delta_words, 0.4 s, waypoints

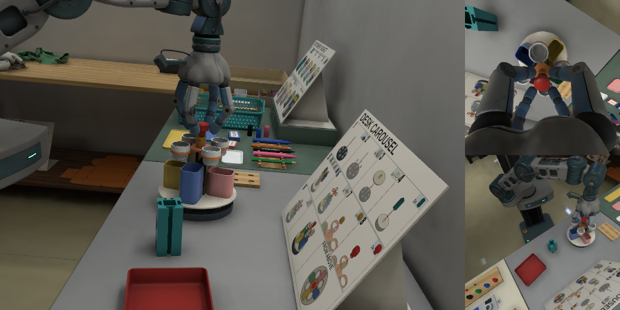R -46 273 974, 0 100 0, 38 0 92, 40, tips 0 -29 158, 30 0 157, 0 30 158, -30 0 158. Camera 470, 3 33 94, 100 -8 0

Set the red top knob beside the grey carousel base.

R right 1 cw 56 open 1t500501500i500500500m500500500r500500500
